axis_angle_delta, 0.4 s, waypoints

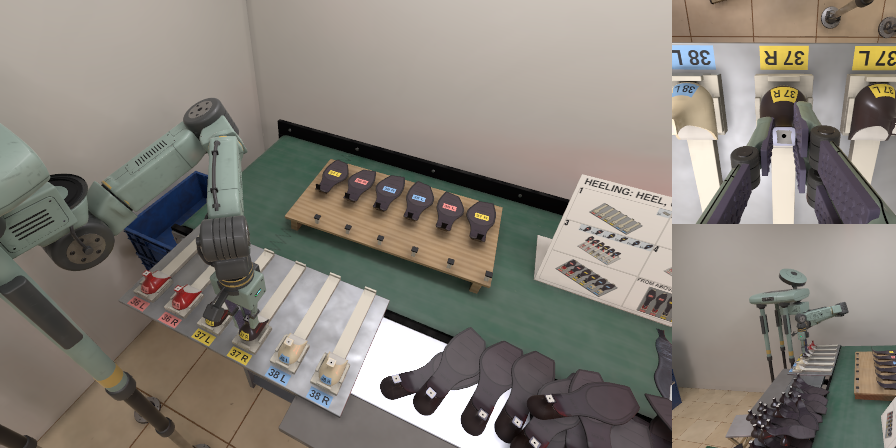R 333 -350 116, 0 0 -100, -15 99 0, 15. Base. Camera 100 -699 783, 60 37 -70, 55 -83 3

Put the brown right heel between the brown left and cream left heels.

position: 0.1 0.1 -1.4; rotation: -0.95 -0.28 -0.13 0.1; gripper: 0.7
base: 0.0 0.0 0.0
